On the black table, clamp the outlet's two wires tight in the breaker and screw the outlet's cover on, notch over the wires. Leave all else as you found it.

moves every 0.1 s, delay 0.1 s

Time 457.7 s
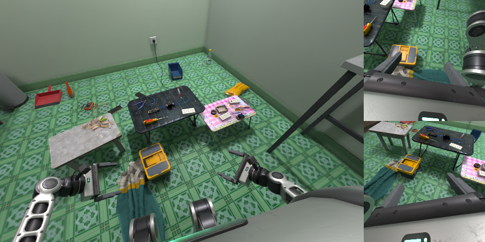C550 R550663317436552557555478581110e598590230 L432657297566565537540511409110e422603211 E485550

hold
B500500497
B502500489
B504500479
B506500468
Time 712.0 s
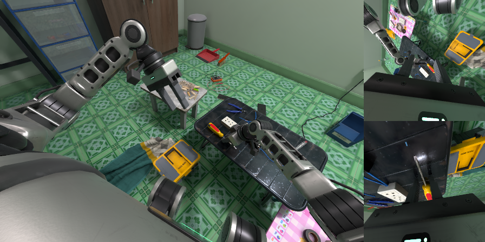C550 R557643345470588536423500436026e579574256 L500571327550580466434560545051e419562313 E526551

R504450495500500500511
R505444495
R504446495500500501505e522486497
R503458496
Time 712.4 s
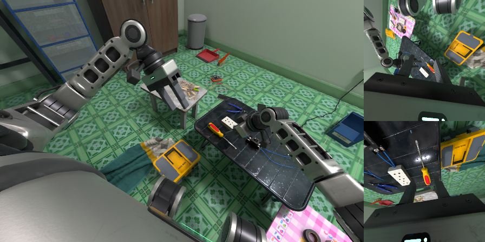C550 R558626344471588537423501436045e589572252 L500571327550580466434560545051e419562313 E526551

R502473496
R501486498
hold
hold
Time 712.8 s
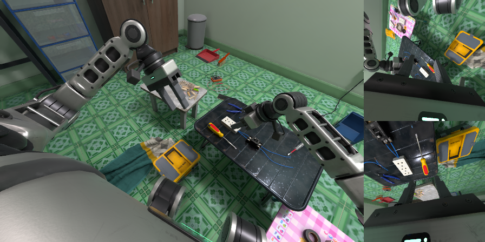C550 R560609342470588537423500436050e594568252 L500571327550580466434560545051e419562313 E526551

hold
hold
hold
hold
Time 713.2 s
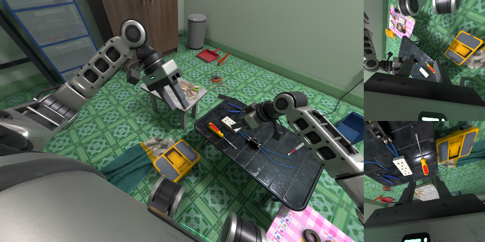C550 R560609342470588536423500436050e594568252 L500571327550580466434560545051e419562313 E526551

hold
hold
hold
hold
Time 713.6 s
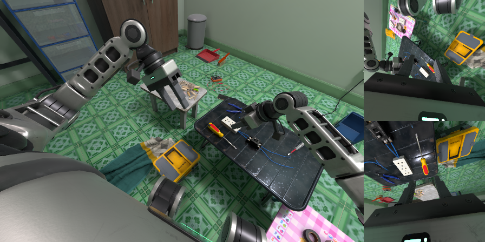C550 R560609342470588537423500436050e594568252 L500571327550580466434560545051e419562313 E526551

done
